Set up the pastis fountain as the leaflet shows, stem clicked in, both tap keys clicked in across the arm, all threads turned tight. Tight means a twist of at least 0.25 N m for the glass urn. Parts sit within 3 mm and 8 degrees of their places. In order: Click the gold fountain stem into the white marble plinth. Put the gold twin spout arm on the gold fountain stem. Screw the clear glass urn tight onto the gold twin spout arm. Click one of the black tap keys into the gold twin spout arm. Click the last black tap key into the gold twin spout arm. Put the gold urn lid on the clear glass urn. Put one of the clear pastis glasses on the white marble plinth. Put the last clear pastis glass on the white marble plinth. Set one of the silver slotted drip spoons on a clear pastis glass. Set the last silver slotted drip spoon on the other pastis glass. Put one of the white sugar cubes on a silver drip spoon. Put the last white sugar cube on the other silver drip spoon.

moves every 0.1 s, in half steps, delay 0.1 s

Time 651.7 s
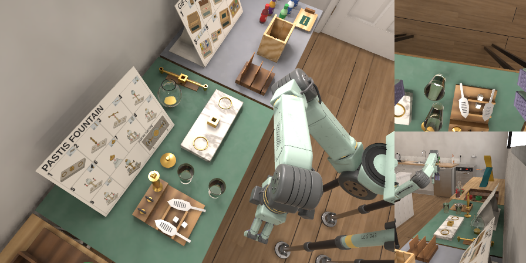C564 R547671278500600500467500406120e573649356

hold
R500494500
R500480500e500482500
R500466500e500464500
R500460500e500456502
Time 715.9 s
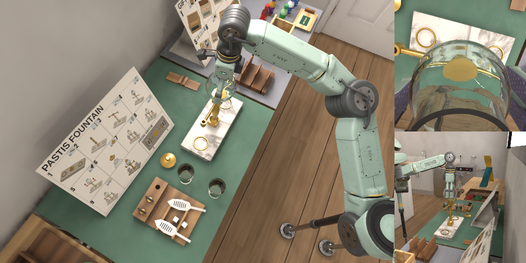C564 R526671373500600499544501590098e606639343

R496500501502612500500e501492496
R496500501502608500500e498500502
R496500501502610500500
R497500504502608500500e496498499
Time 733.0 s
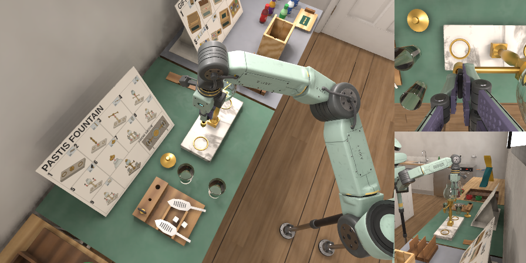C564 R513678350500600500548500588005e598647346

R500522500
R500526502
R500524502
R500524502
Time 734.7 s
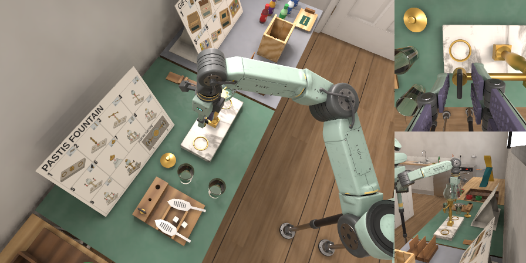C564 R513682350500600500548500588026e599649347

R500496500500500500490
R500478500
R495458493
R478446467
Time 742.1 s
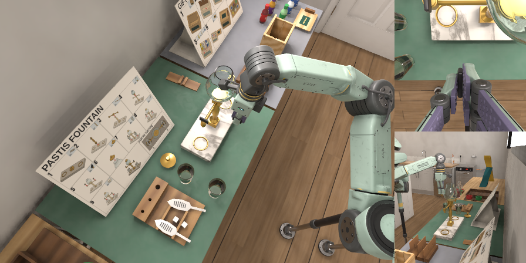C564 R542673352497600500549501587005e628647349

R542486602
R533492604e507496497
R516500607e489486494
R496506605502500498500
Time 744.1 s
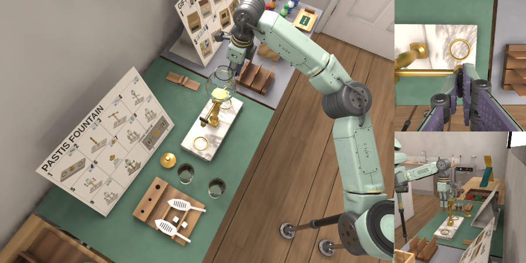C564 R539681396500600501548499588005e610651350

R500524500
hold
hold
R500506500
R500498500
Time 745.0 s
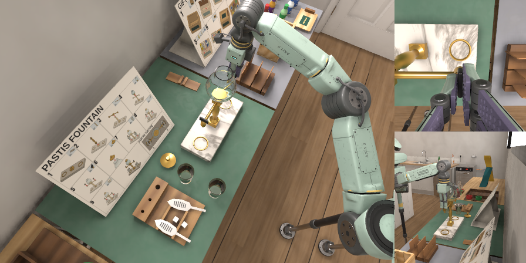C564 R539682396500600500548500588005e610651350

R500502500500500500520
hold
hold
hold
hold
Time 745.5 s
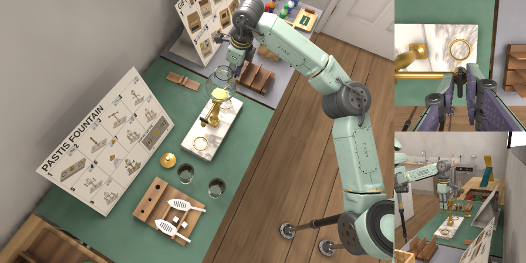C564 R539682396500600500548500588023e610651350

hold
R500496500
R498476502
R489450502502500500518
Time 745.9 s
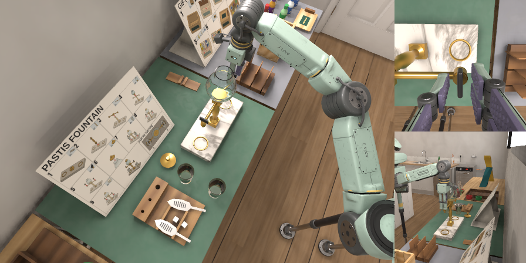C564 R539682396500600500548500588026e609651350

R464432509504500503500
R434428514507502505500
R411442499512504510500
R398460480515506515500
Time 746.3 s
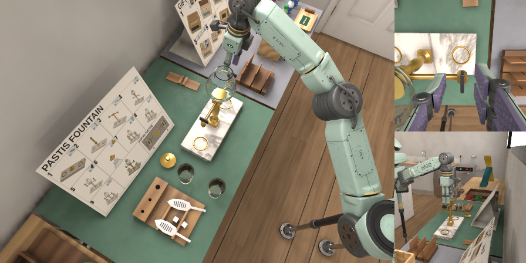C564 R529668398497600503549499587042e591644342

R395478464517506519500
R393490453518508522500
R403504441517508519500
R412516430515506519500
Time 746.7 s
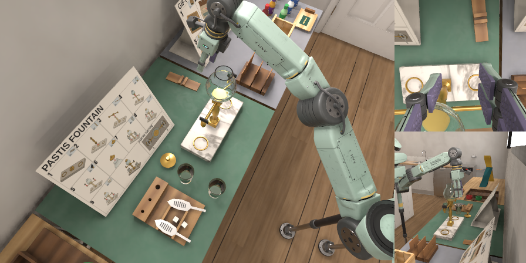C564 R508664390485598515554495584044e587643339

R422530420511506518500
R433542416509506516500
R446552412508504514500e510528520
R454558410506502511500e504540521
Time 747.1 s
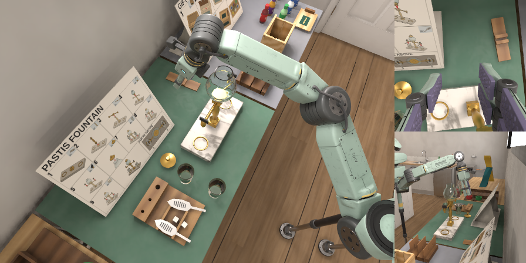C564 R492670373475594524558494581044e590646342

R468564410504502509500e506536520
R484568411503504507500e511526516
R502576415499502506500e517528519
R511580421497502504500
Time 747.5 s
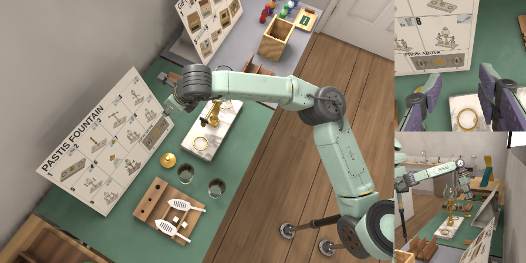C564 R487684355470591528560495580044e593653346

R512586425499502504500
R510588427499502506500
R507590430499502506500
R502588437499504506500
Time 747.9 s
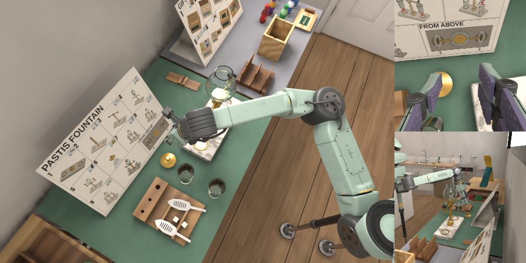C564 R489702339467590528562498579044e595659349

R500572449501504506500
R499554463
R500528480499500504500
R499508494
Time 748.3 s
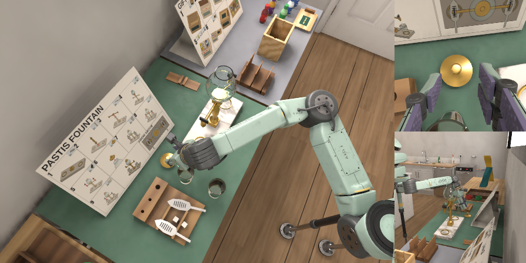C564 R489716329464588530563499577044e593663350

R500500500500500500500
hold
R498504502
R492518509
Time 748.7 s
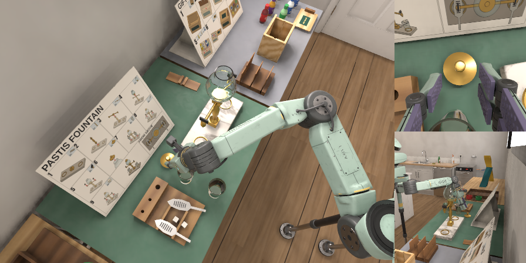C564 R489716329464588530563500577044e593663350

R485536513
R481546515
R481544515
R485536513
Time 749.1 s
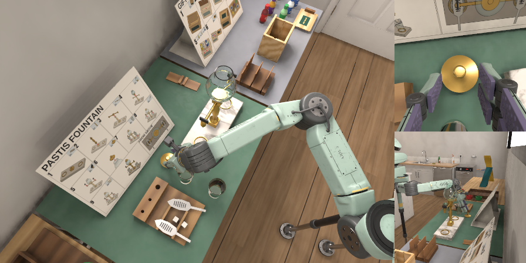C564 R486723332464588530563500577044e590668350

R490526510
R495514505500500500500
hold
hold
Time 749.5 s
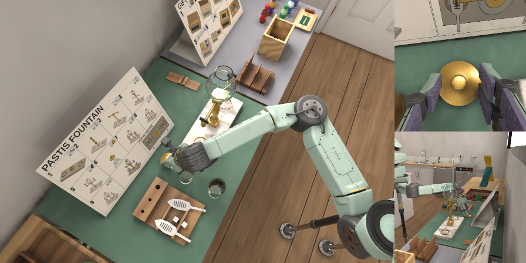C564 R484728333464588530563500577044e589670350

R500500500500500500460
R500500500500500500460
R500500500500500500460
R500500500500500500461
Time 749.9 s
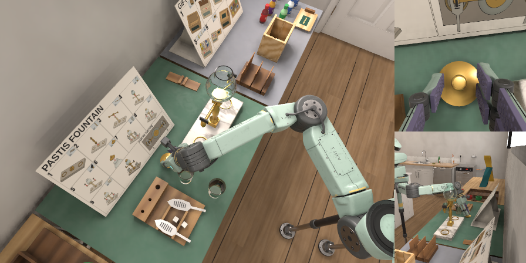C564 R484728333464588530563500577031e589670350

hold
R500500500
hold
hold
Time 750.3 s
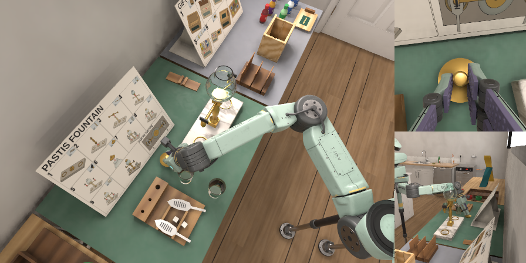C564 R484728333464588530563500577017e589670350

hold
hold
R500498500
R500484500
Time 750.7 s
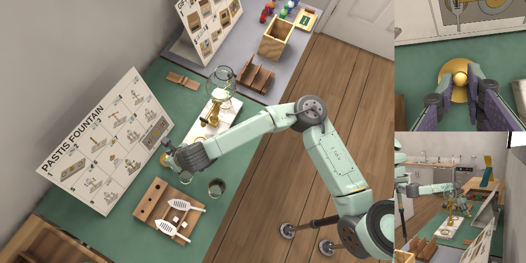C564 R484728333464588530563500577016e589670350

R500468500
R500456500
R500458500
R498472500
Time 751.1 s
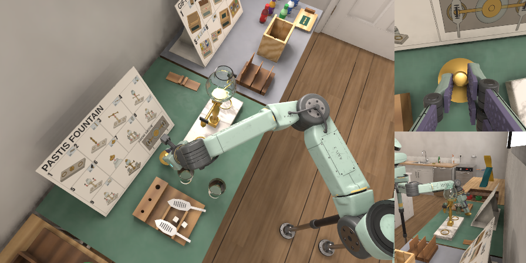C564 R484720333464588530563500577016e590666349

hold
hold
hold
R507474503
R513444509500498500500
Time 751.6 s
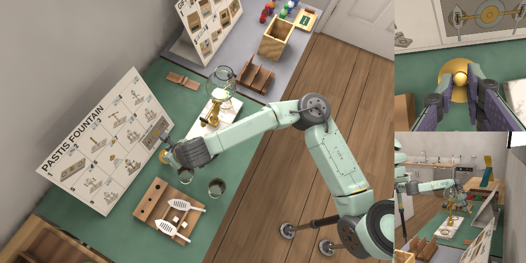C564 R484719333464588530563500577016e590665349

R519412516500496500500
R523398521500496500500
R524390523500496500500
R526388523500494500500
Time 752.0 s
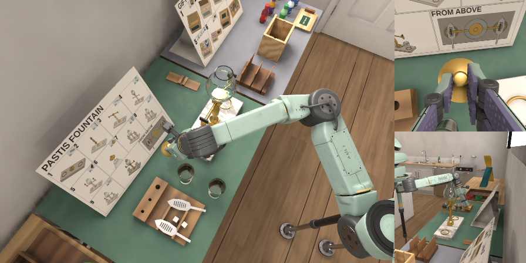C564 R488700337463588529561500579016e596656349

R528392524500494500500
R530390526500494500500
R530390526500494500500e515482497
R533390531502492500500e510494500
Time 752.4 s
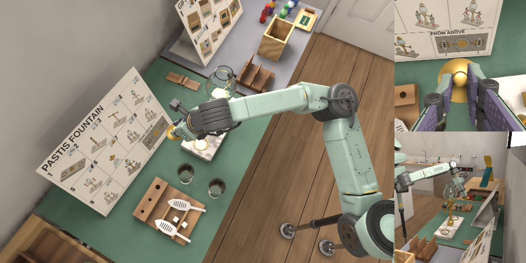C564 R494677342462588527558500582016e601649347

R536398533500492500500e513486496
R541398539500492500500e520470492
R547400542500490500500
R550410546502488500500
